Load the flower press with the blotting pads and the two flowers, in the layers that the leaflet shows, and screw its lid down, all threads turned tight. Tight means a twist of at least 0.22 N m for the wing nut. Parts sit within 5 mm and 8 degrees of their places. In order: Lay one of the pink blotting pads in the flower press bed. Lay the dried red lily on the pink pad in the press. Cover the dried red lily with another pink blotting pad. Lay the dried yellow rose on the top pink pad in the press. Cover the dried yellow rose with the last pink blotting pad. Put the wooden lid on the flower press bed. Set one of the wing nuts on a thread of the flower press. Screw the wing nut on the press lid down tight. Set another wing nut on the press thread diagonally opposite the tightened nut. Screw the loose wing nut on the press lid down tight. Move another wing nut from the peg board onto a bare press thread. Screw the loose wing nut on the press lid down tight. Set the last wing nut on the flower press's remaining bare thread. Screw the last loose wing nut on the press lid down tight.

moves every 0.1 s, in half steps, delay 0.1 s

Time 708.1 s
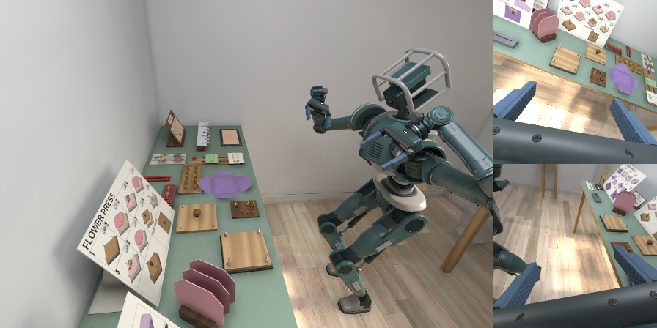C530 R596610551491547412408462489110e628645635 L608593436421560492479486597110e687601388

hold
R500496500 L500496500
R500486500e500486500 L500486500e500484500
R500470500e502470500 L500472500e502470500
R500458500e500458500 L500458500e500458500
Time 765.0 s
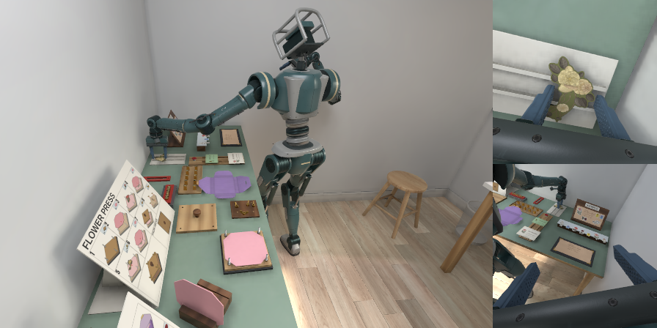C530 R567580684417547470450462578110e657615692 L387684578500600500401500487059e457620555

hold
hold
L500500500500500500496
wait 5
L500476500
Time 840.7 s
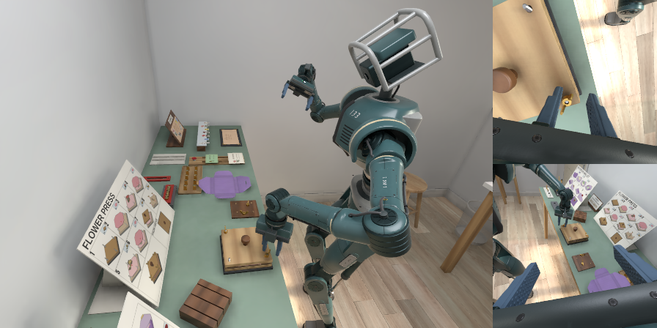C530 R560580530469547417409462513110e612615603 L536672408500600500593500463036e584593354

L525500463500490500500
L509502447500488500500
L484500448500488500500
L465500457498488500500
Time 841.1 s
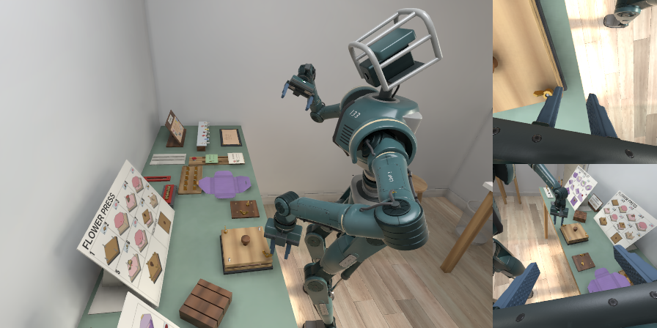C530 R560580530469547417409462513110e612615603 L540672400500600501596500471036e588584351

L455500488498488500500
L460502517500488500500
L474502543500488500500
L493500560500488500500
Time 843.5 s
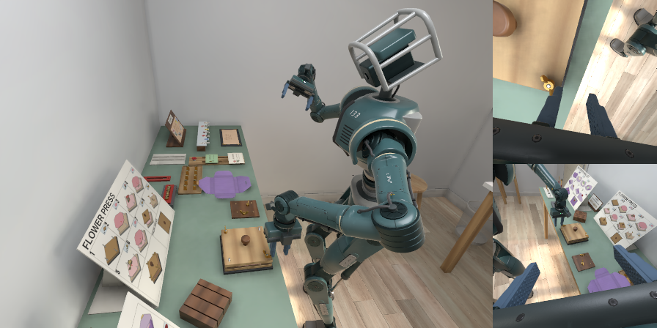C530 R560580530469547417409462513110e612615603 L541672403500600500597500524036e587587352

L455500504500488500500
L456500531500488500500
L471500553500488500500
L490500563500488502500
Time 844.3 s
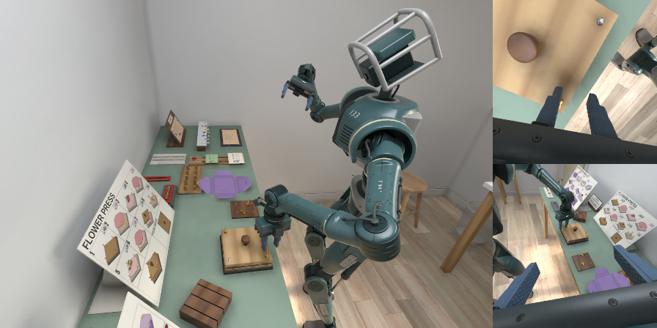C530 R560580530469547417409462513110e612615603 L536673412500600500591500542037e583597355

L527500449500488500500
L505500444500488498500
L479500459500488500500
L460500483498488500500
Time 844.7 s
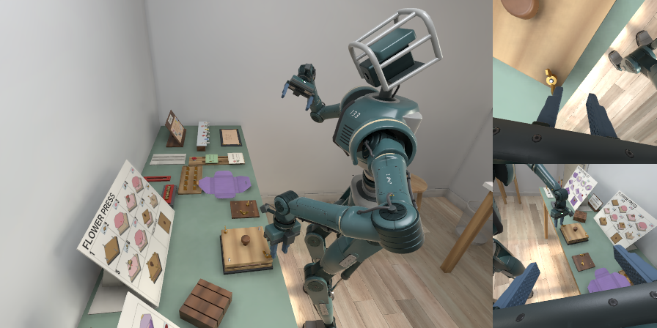C530 R560580530469547417409461513110e612615603 L540673403500600501587499550036e587588352

L452500510498488500500
L456500531500486500500
L473504519500480502500
L490508499500472502500
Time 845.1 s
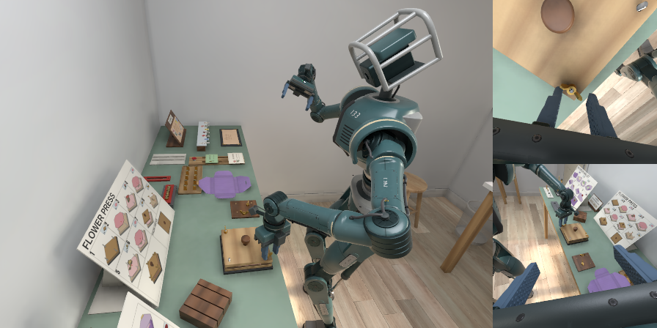C530 R560580530469547417409462513110e612615603 L531673405501600500581499559036e583597355

L501510492500466500500
L500508496500468500500
L498504500500482502500
L500502500500494502500
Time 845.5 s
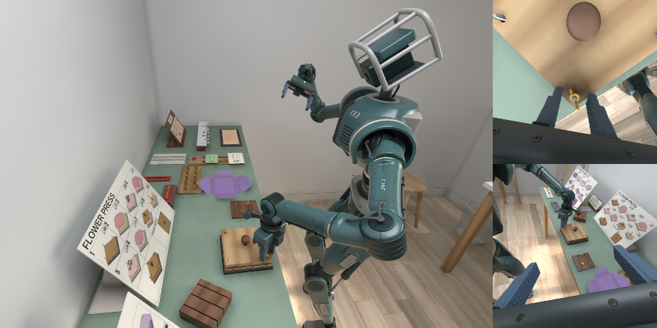C530 R560580530469547417409462513110e612615603 L531675404501600500565500576036e583598355

hold
L500500500500500500464
hold
hold
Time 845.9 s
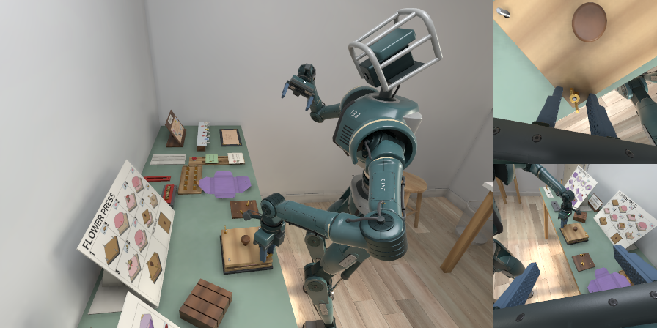C530 R560580530469547417409462513110e612615603 L531675404500600500564500577030e583598355

hold
hold
hold
hold
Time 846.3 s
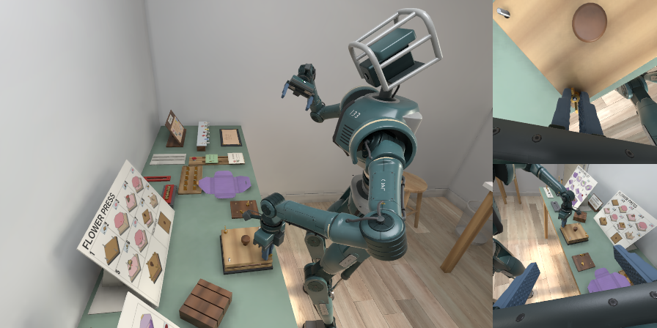C530 R560580530469547417409462513110e612615603 L531675404500600500564500577012e583598355

hold
L500500500500534500500
L500500500500570498500
L500500500500580498500
L500500500500580498500
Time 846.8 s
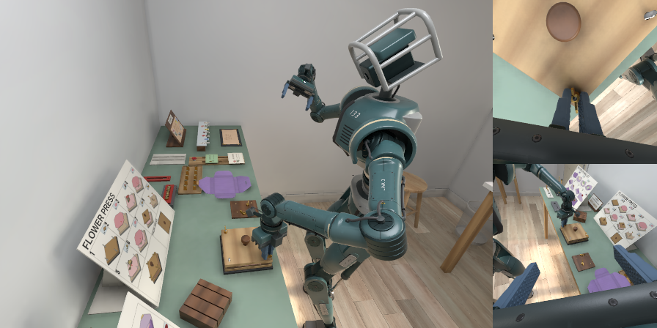C530 R560580530469547417409462513110e612615603 L531675404500600500590500544012e583597355

L500500500500580500500
L500500500500580500500
L500500500500580498500
L500500500500580498500
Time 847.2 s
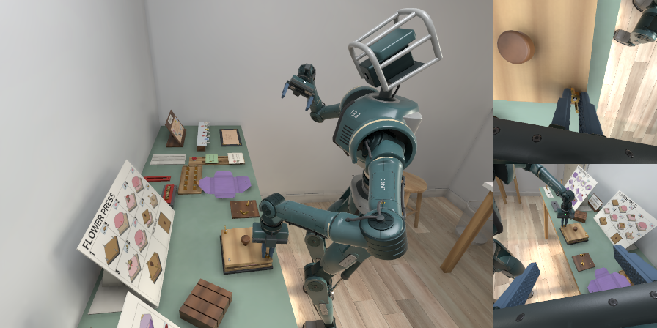C530 R560580530469547417409462513110e612615603 L531675404500600500599500485012e583597355

L500500500500570500500
L500500500500558500500
L500500500500540500500
L500500500500524500500
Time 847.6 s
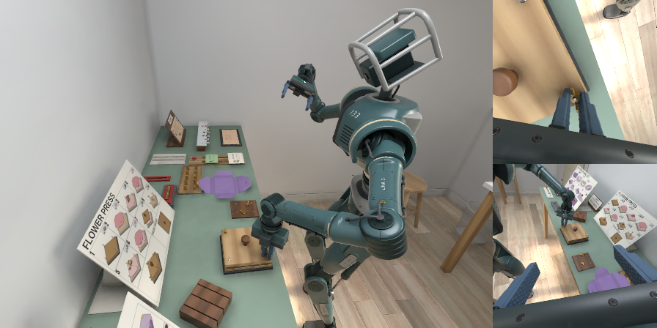C530 R560580530469547417409462513110e612615603 L531675404500600500585500447013e583597355

L500500500500514500500
hold
hold
L500500500500504500510
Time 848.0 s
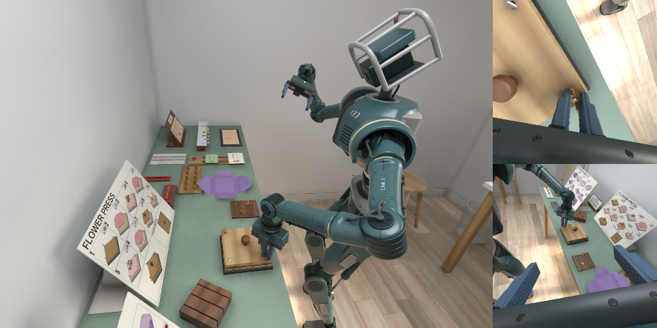C530 R560580530469547417409462513110e612615603 L531675404500600500582500443013e583596355

L500500500500504500509
hold
hold
L500496502
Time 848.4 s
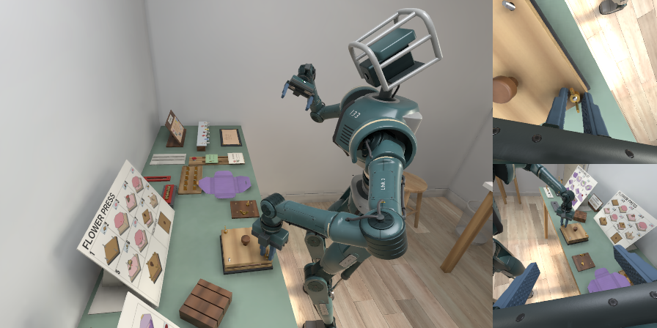C530 R560580530469547417409462513110e612615603 L531675404500600500581500441022e583596355

L499476506500498500500
L496456518500496500500
L488462551500490500500e474524517
L479478586500484500500e451560538
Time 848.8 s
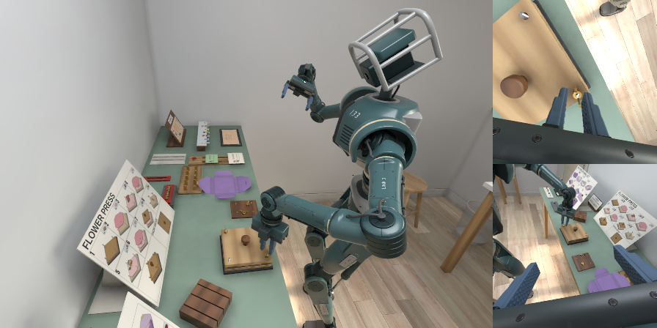C530 R560580530469547417409462513110e612615603 L530668409500600500583500445022e581598356

L475490604498482500500e439576553
L477496606500480500500e435574566
L477498606500480500500
L477502604500480500500
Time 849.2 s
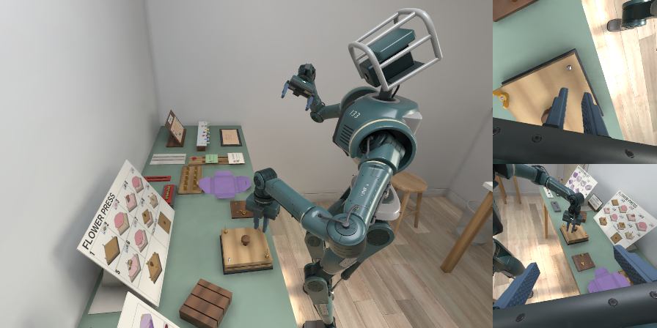C530 R560580530469547417409462513110e611615603 L524666432500600500590500457022e567614370

L477506604500482500500
L477508604500482500500
L477510606500482502500
L477514604500482502500
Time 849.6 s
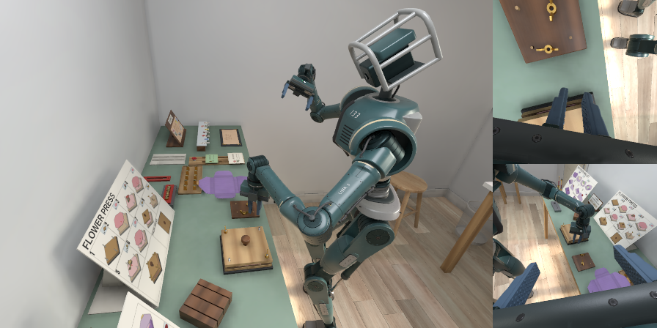C530 R560580530469547417409462513110e611615603 L519668456500600499596499471022e555623390

L478516598500482500500
L481518586502484500500
L486516567502488502500
L488512545500492502500
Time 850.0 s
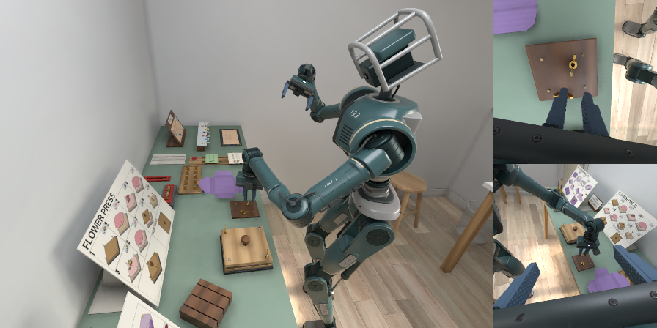C530 R560580530469547417409462513110e612615603 L515671475500600499598500482022e549626408

L495506524
L499502506502498500500
hold
hold
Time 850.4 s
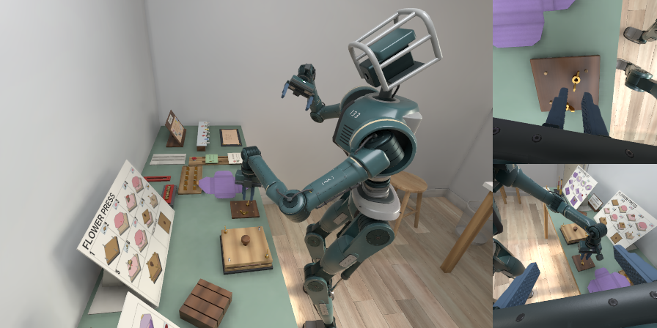C530 R560580530469547417409462513110e612615603 L514672478500600500599500485022e548627411

L501514506
L500528514500498500500e508514515
L502538514e510518517
L503540510
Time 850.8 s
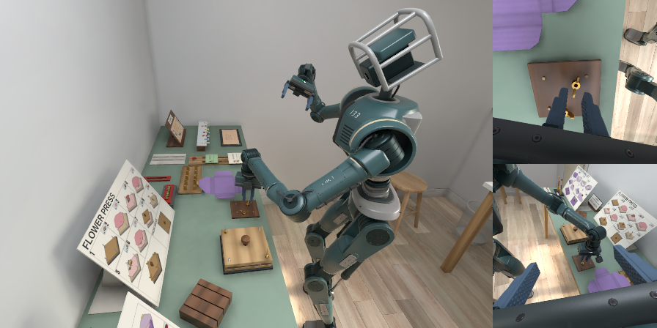C530 R560580530469547417409462513110e612615603 L514677480500600500599500486022e550629414

L501534504
L500526500
hold
hold
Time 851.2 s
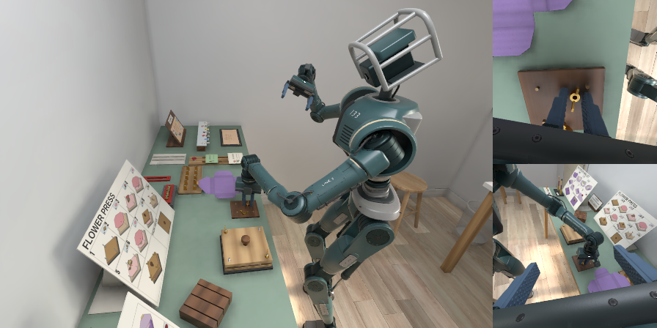C530 R560580530469547417409462513110e612615603 L515683480500600500599500486022e551631414

L500500500500500500478
L500500500
hold
hold
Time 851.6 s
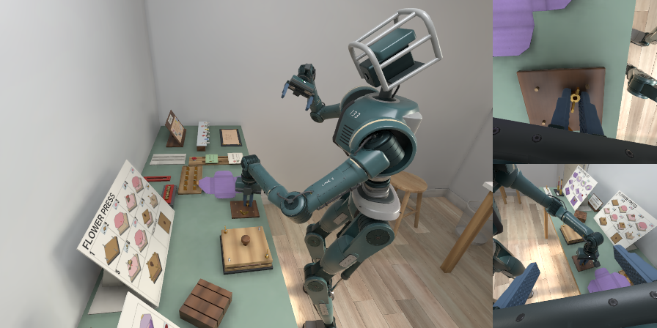C530 R560580530469547417409462513110e612615603 L515683480500600500599500485014e551631414

hold
hold
L498474500
L497448494500496500500
L493444459500486500500
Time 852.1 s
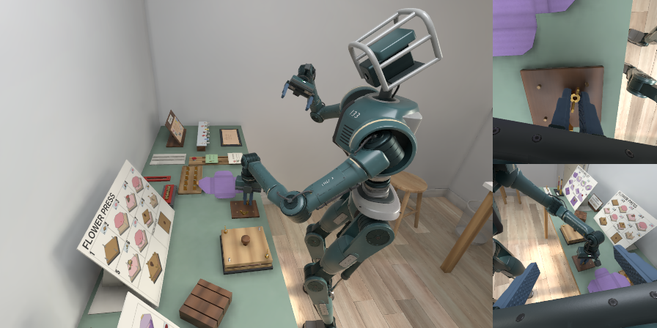C530 R560580530469547417409462513110e612615603 L514677480500600500599500487013e550629413

L490454422500476500500
L484462403500468500500e517490428
L483470397500466500500
L483478395500466500500
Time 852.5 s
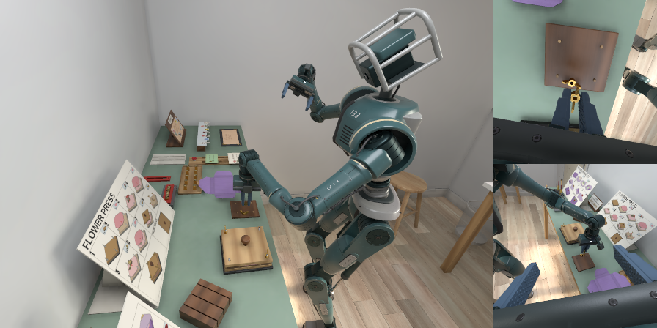C530 R560580530469547417409462513110e612615603 L511669460500600500600500509013e553626398

L483480393500464500500
L483482393500464500500
L483484393500466500500
L483486395498466500500
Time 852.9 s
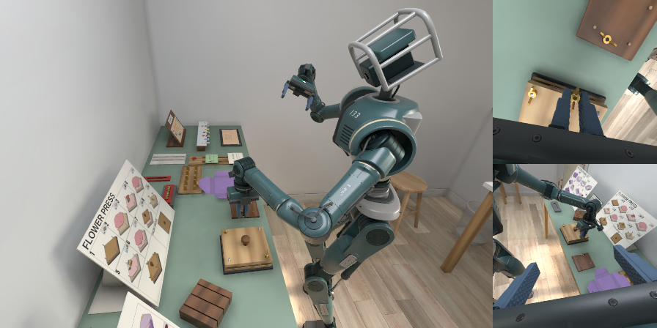C530 R560580530469547417409462513110e612615603 L508665439500600501595500532013e557622386

L483488393498464500500e533478450
L483490393500464500500e534478452
L483494393500466500500e532478458
L483498397500468500500e527476463
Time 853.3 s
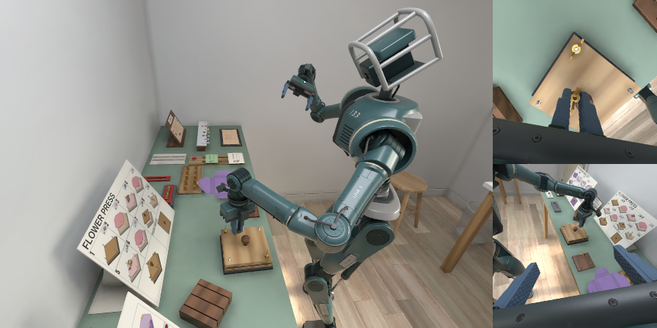C530 R560580530469547417409462513110e612615603 L503662413500600500580500559013e566615372

L485502409500470500500
L490512434498478500500
L495518463498488502500
L498514484
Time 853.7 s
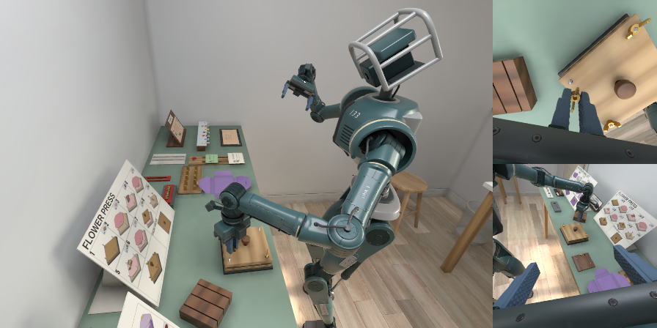C530 R560580530469547417409462513110e612615603 L501665398500600500569500572013e570612367

L499504494500498500500
L500500500
hold
hold
hold
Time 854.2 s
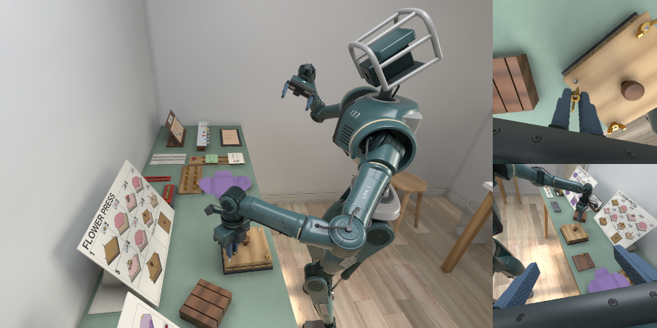C530 R560580530469547417409462513110e612615603 L500665397500600500569500573013e570612367

L493514505
L489526507
L491528505
L496524501
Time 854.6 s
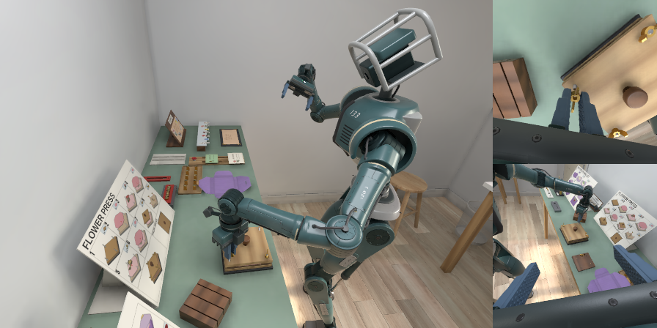C530 R560580530469547417409462513110e612615603 L499670398500600500569500573013e569614369

L500520500
L500514500
hold
L500502500
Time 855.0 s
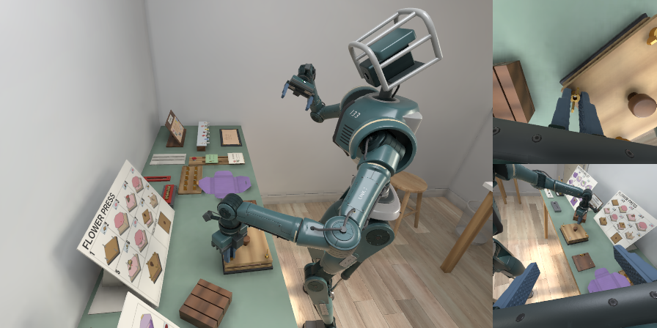C530 R560580530469547417409462513110e612615603 L499673398500600500569500573013e569616370

hold
hold
L500504500
L500508500500508500500
L500506500500546498500
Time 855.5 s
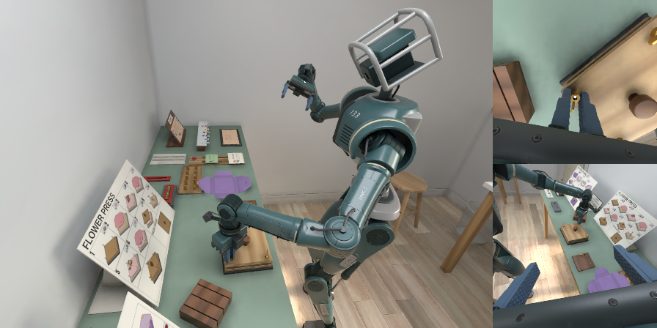C530 R560580530469547417409462513110e612615603 L499674398500600500570500571013e569616370

L500502500500586498500
L500502500500604500500
L500502500500606500500
L500502500500606498500
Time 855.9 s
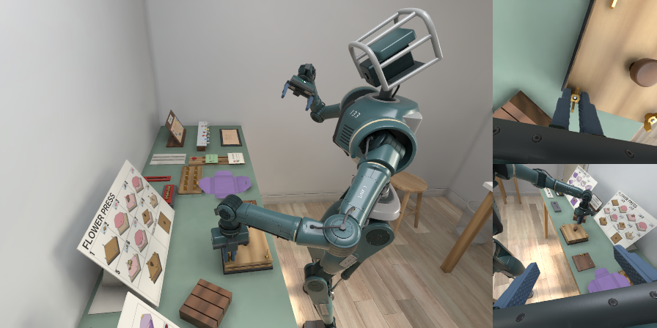C530 R560580530469547417409462513110e612615603 L499674398500600500600500507013e568613369

L500502500500600498523
L500502500500562498500
L500502500500522500500
L500500500500504500500
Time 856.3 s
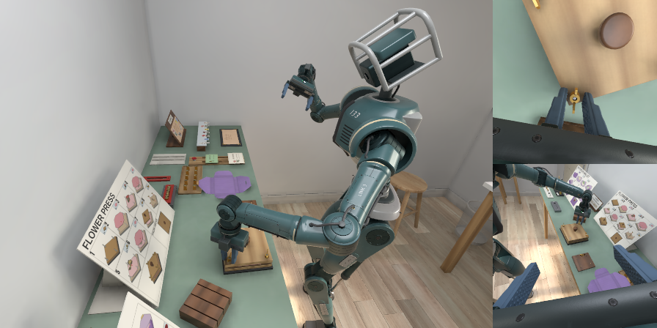C530 R560580530469547417409462513110e612615603 L499674399500600500592500460028e567612368

hold
hold
L500498500
L496488503
L488480500500498500500
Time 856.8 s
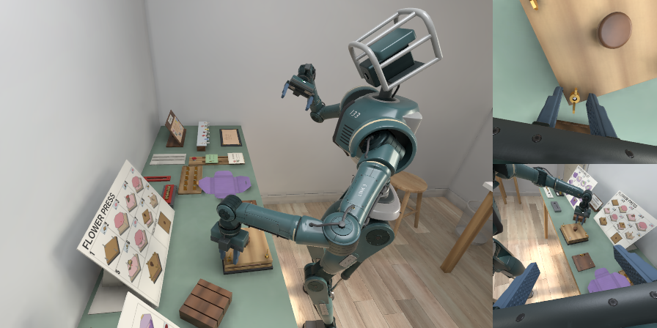C530 R560580530469547417409462513110e612615603 L498673399500600500591500459036e567611369

L476486483500492500500
L466496467500486500500
L462502481500484500500
L463502507500484500500
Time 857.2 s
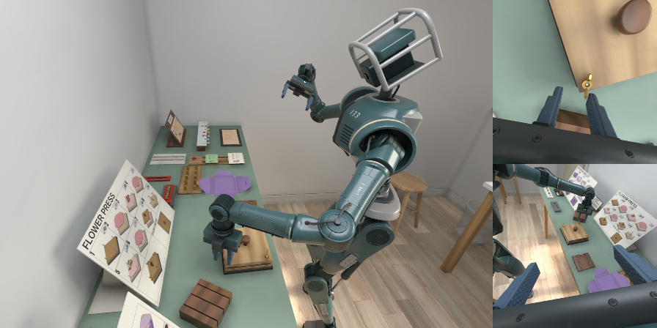C530 R560580530469547417409462513110e612615603 L492671395501600500595500468037e563612372

L473500535500484502500
L490500551500482502500
L511500554500482502500e500518512
L529500544500484500500
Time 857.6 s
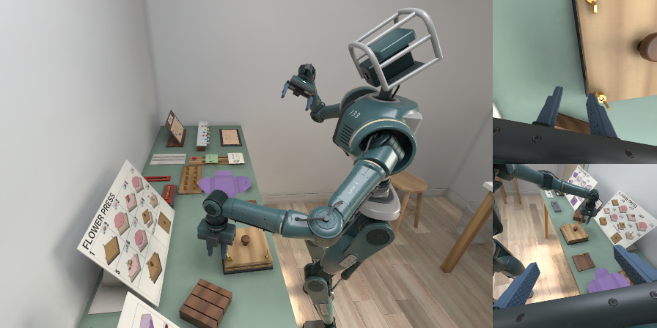C530 R560580530469547417409462513110e612615603 L489671403500600500598500480036e560614377

L539502513500484500500
L540500485500482500500
L530500457500482500500
L511500441500484500500
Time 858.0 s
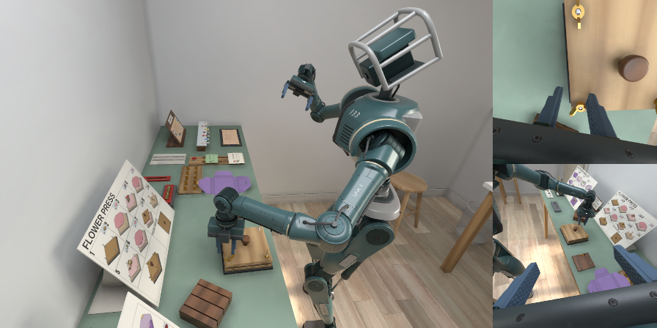C530 R560580530469547417409462513110e612615603 L497671402500600500600500493036e566614371

L489500440500484500500
L472500450500482500500
L462500481500484500500
L460500511500484500500
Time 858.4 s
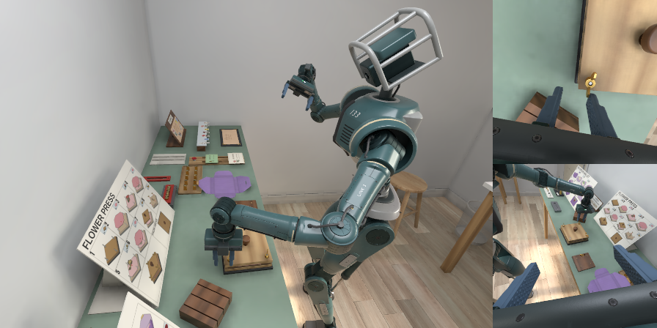C530 R560580530469547417409462513110e612615603 L492672392500600500600500506037e565613371

L469502538500484500500
L483502552498484500500
L505500553500482502500
L527500540500482502500
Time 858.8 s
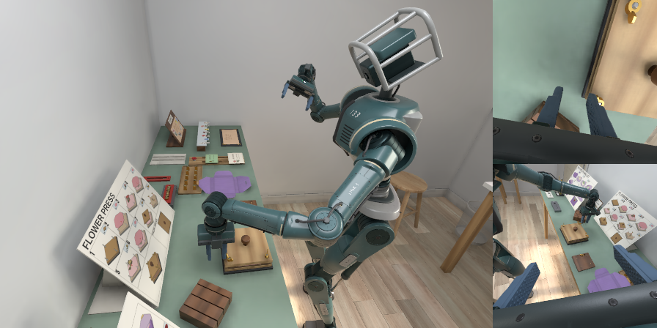C530 R560580530469547417409462513110e612615603 L489672402500600500598500519036e560615377

L541500509500484500500
L542500483500484500500
L534500456500482500500
L520500440500484498500
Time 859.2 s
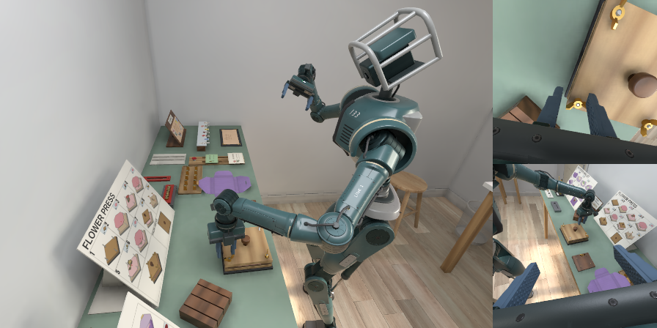C530 R560580530469547417409462513110e612615603 L497672399499600500595501532036e567614370

L499502441500484498500
L477502459500484500500
L461500487500482500500
L456500513500482500500
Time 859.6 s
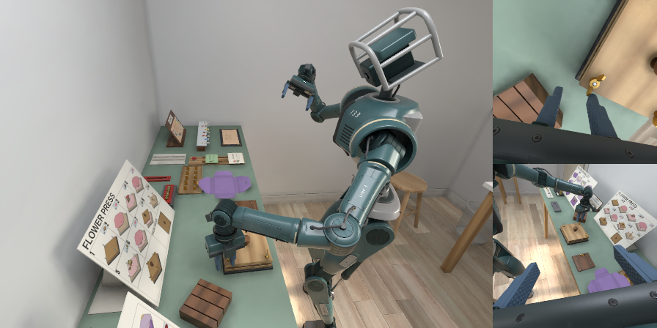C530 R560580530469547417409462513110e612615603 L495672390500600500591500542037e567613369

L463500538500484502500
L479500552500484502500
L504500549500484500500e496518516
L528500534500484500500
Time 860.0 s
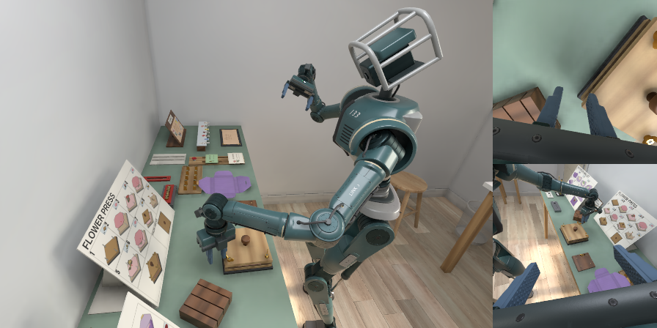C530 R560580530469547417409462513110e612615603 L489672399500600500584500555036e561616377

L543500507500484500500
L551500480500482500500
L542500455498482500500
L529500443498484498500
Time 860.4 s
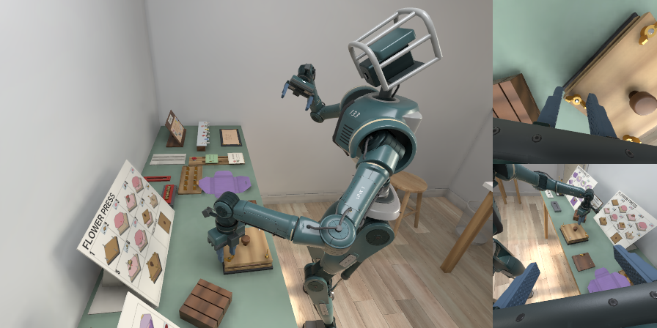C530 R560580530469547417409462513110e612615603 L498672397500600500576500565036e569615370

L503500448500484498500
L478502463500484500500
L459502487498484500500
L452502512498484500500
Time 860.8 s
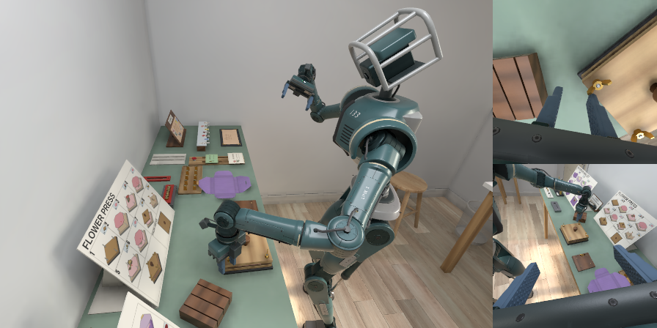C530 R560580530469547417409461513110e612615603 L495672389501600500567500574036e568615370

L459500535500484500500
L474500547500482502500
L505500543500482502500
L530500532500484502500
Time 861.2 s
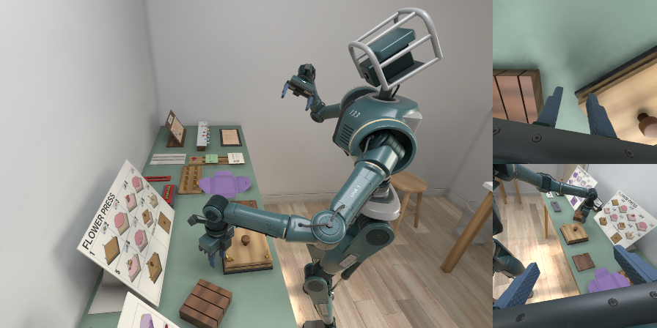C530 R559580530469547417409462513110e612615603 L490672397500600500557500582035e562617376

L545500508500484500500
L550502490500482500500
L531504492500476500500
L509508505500470498500
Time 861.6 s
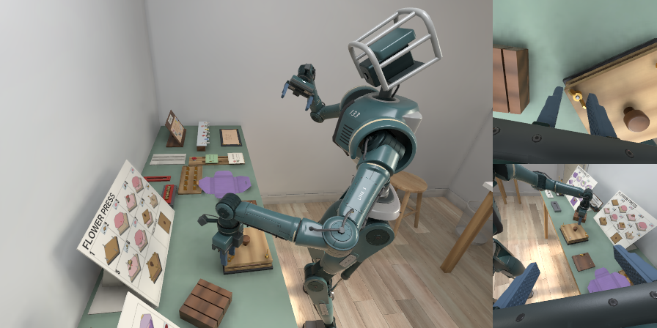C530 R560580530469547417409461513110e612615603 L499673398500600500544501590036e569617370

L495508509500466500500
L496508503500468500500
L500506500500482500500
L500502498500494500500
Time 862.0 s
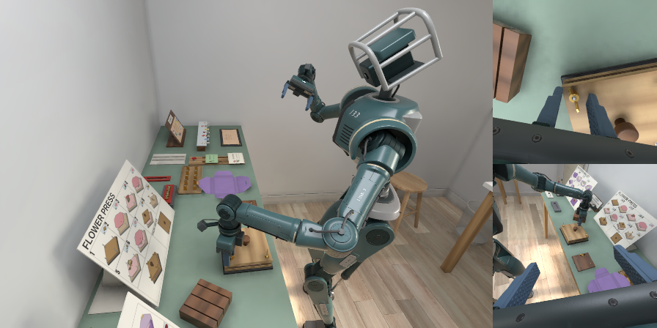C530 R560580530469547417409462513110e612615603 L498674399500600500524500597036e569618372

L500500500
L500500500500500500464
hold
hold
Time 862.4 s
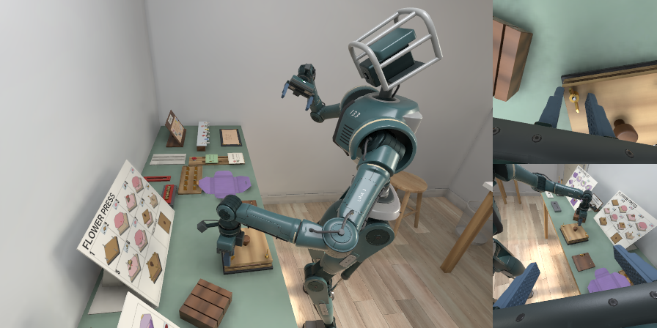C530 R560580530469547417409462513110e612615603 L498674399500600500523500597024e569619372

hold
hold
hold
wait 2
L500500500500534500500e500502500
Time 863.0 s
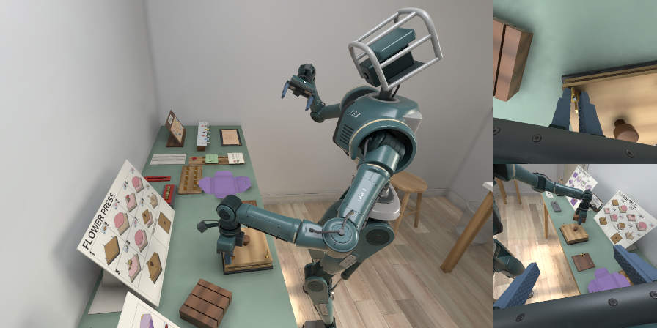C530 R560580530469547417409462513110e612615603 L498674399500600500523500597012e569618372

L500500500500568500500
L500500500500580498500
L500500500500580498500
L500500500502580498500
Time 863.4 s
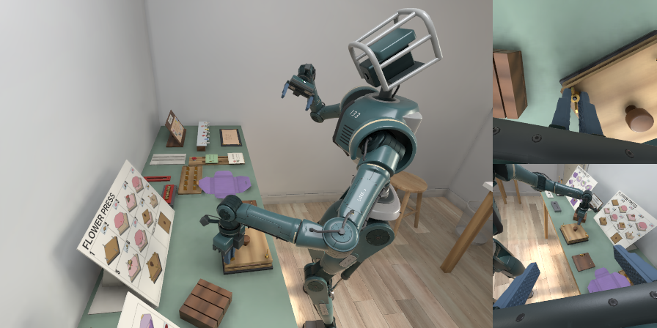C530 R560580530469547417409462513110e612615603 L498674399500600500566500575012e568617371

L500500500502580500500
L500500500500582500500
L500500500500578500500
L500498500500570498500
